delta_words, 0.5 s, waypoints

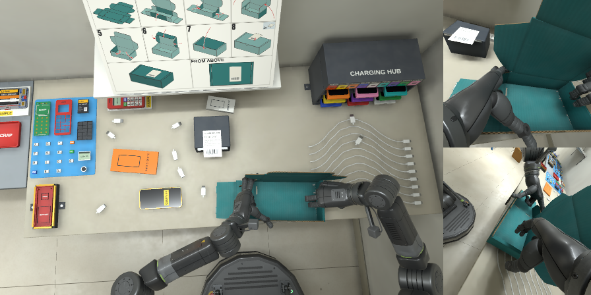R 325 1075 63, 8 100 0, -100 8 1, 72, tips 15 3 124, 23 90 126, 6 90 125, -10 39 67, -21 39 60. L 144 1118 73, 77 64 10, 23 -13 -96, 96, tips 19 38 105, 21 -131 107, 5 -131 108, -9 -33 67, -19 -34 63. Base. Camera 1984, 0 98 22, 100 0 0

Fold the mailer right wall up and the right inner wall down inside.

R left 62 down 9 away 4 tipleft 1 open 1t500500500i500500500m500499500r500501499l500500500 L left 2 down 4 tipaway 0t496498502i500502501m500500500r499500501l501500500 B500500500
